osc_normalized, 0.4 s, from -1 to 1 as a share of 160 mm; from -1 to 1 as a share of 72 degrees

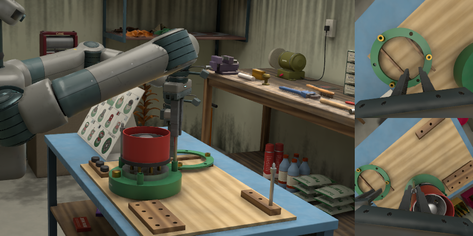R 616 3 193, 0 0 -100, -71 -71 0, 16. L 694 210 61, 0 0 -100, -53 -85 0, 33. Base. Camera -115 -1632 646, 40 89 -22, 92 -40 4

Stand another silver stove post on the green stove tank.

[0.000, 0.000, 0.002, -0.001, 0.001, 0.007, 0.51, 0.000, 0.000, 0.000, 0.000, 0.000, 0.000, 0.48, 0.000, 0.000, 0.000]
